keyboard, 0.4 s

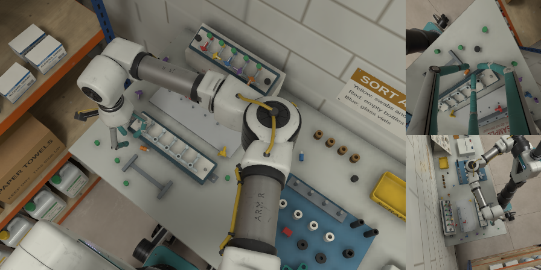R -203 945 384, 1 100 -2, 25 2 97, 23, tips 0 -18 199, 15 9 199, -15 9 199. Base. Camera 1006, 0 92 38, 100 0 0

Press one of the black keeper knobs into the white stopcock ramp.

> a29 f20 s1 e9 l1
